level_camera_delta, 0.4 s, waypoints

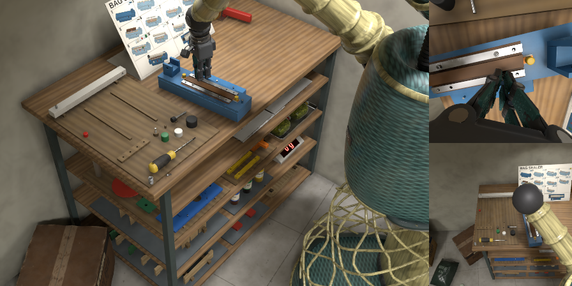R -36 1196 1564, 4 100 2, -45 0 89, 7. Base. Camera 1276, 0 70 71, 100 0 0

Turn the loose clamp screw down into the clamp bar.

R500499499500500500510 B500500500
